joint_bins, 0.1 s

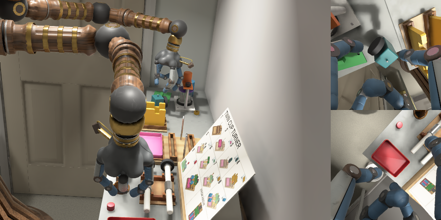R joints -11 92 92 97 -91 -99 -86, 603 -543 204, 0 21 -98, 100 -1 0, 30, tips 0 -25 179, 109 0 179, 0 25 179, 26 0 113. L joints 49 82 -88 80 -89 98 -37, 729 348 144, -19 -8 -98, 36 -93 1, 83, tips 0 49 179, 73 0 179, 0 -54 181, 26 0 114. Torso joints 359. Base. Camera 627 -1335 826, 7 90 -43, 100 -3 9

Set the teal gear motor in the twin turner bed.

128 128 128 128 128 128 128 39 128 128 128 128 128 128 128 128 128 128 128 128 128 125 125 128 125 125 128 104 128 128 128 128 128 128 128 129 128 128 128 128 128 128 128 128
